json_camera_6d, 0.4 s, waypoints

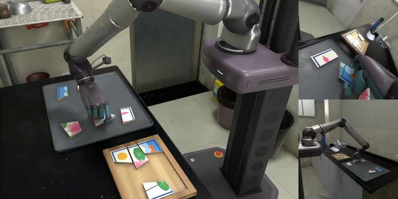R -169 68 974, 1 83 56, 58 45 -68, 30, tips 15 16 110, 16 77 111, 6 45 62, -10 42 57, -22 41 51. Base. Camera 623, -1 -83 -56
{"arm": {"position": [-0.169, 0.068, 0.974], "rotation": [0.813, -0.329, 0.481, 0.582, 0.450, -0.677], "gripper": 0.030, "thumb": [0.015, 0.016, 0.110], "index": [0.016, 0.077, 0.111], "middle": [0.006, 0.045, 0.062], "ring": [-0.010, 0.042, 0.057], "little": [-0.022, 0.041, 0.051]}, "base": [0.000, 0.000, 0.000]}

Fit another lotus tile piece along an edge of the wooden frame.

{"arm": {"position": [-0.111, 0.073, 0.908], "rotation": [0.993, -0.096, 0.075, 0.117, 0.564, -0.817], "gripper": 0.015, "thumb": [0.016, 0.021, 0.109], "index": [0.017, 0.072, 0.110], "middle": [0.006, 0.045, 0.062], "ring": [-0.010, 0.042, 0.056], "little": [-0.022, 0.042, 0.051]}, "base": [0.000, 0.000, 0.000]}
